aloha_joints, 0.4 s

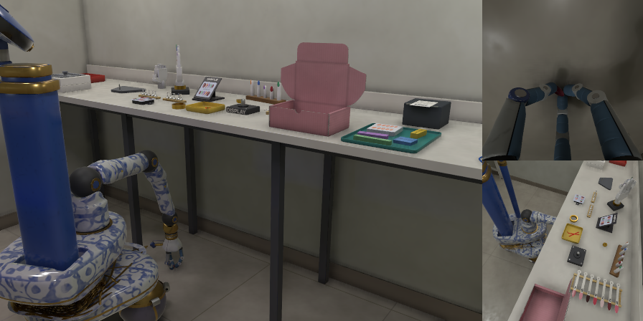R joints 14 87 -3 79 11 13 -14, 504 -128 15, 3 -1 -100, 98 -20 3, 11, tips 0 -19 146, 9 5 147, -9 5 146. Torso joints 27. Base. Camera -1297 -922 1153, 92 24 -30, 24 -97 -1
[0.241, 1.513, -0.049, 1.379, 0.201, 0.221, -0.240, 0.08, 0.000, -0.019, 0.146, 0.009, 0.005, 0.147, -0.009, 0.005, 0.146, 0.027, 0.000, 0.000, 0.000]

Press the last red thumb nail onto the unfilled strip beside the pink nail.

[0.241, 1.515, -0.048, 1.378, 0.201, 0.219, -0.240, 0.06, 0.000, -0.018, 0.146, 0.008, 0.004, 0.147, -0.008, 0.005, 0.147, 0.027, 0.000, 0.000, 0.000]
